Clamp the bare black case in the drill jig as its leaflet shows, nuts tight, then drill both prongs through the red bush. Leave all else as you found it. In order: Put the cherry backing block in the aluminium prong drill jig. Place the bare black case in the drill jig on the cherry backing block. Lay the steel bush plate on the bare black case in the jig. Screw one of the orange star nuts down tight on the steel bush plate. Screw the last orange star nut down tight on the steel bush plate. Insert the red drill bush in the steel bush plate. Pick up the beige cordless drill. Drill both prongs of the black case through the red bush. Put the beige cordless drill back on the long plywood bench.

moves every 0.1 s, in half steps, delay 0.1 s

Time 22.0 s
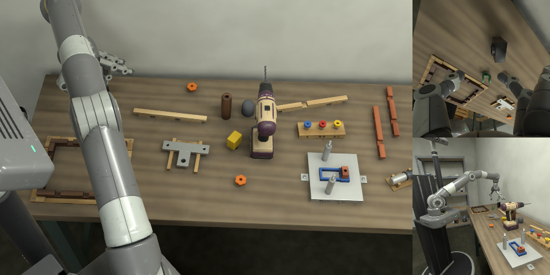C555 R410795498509598485586500551072t500452676i530625657m500546678r470625657e438724416

R512500513500562500500
R510498516500562500500
R507498519500562500500
R505498519500564500500
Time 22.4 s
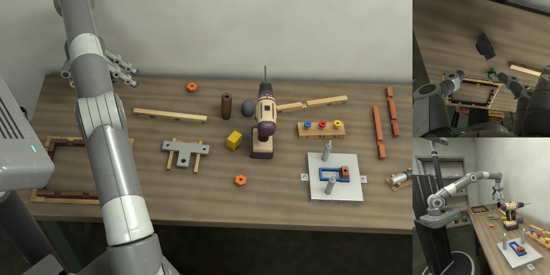C555 R412794501502598483600500510072t500452676i530625657m500546678r470625657e440728419

R503498518502562501500
R502498520502562501500
R502498523500562500500
R502504525500562500500
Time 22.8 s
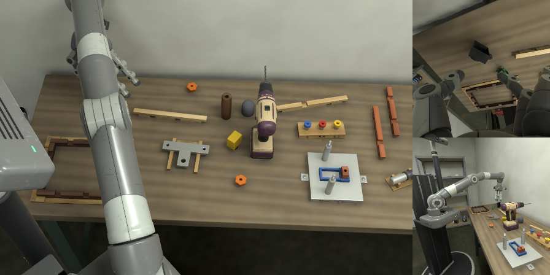C555 R413794505493599484592500461072t500452676i530625657m500546678r470625657e442731421

R501512527502558501500
R498514524502548501500
R497510516500526500500
R499504507500508500500
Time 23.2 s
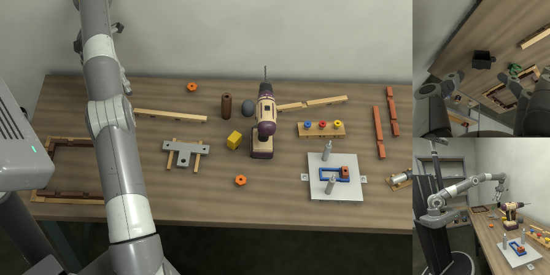C555 R413796511487598488567500426072t500452676i530625657m500546678r470625657e443735423

hold
hold
R506526500500496500500t500504500m500496500
R512550502500494500500t500512500m500488500
